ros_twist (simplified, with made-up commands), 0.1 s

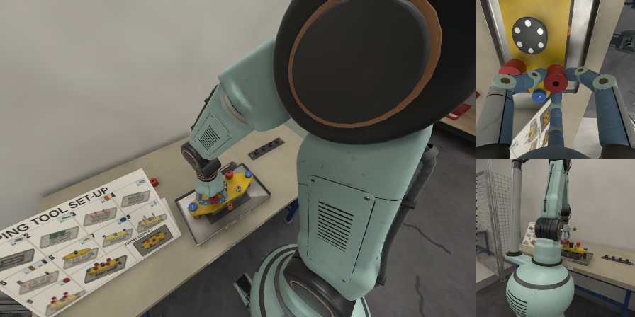R 317 77 141, 1 0 -100, -89 46 -1, 27, tips 0 -21 146, 19 11 146, -18 11 146. Base. Camera 35 166 694, 53 -37 -77, -57 -82 0

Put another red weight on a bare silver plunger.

twist: {linear: {x: -0.004, y: 0.005, z: -0.044}, angular: {x: 0.00, y: 0.00, z: 0.00}}
gripper: {position: 0.012}
thumb: {thumb_x: 0.000, thumb_y: 0.000, thumb_z: 0.000}
index: {index_x: 0.000, index_y: 0.000, index_z: 0.000}
middle: {middle_x: 0.000, middle_y: 0.000, middle_z: 0.000}
cmd_vel: {linear: {x: 0.000, y: 0.000}, angular: {z: 0.00}}
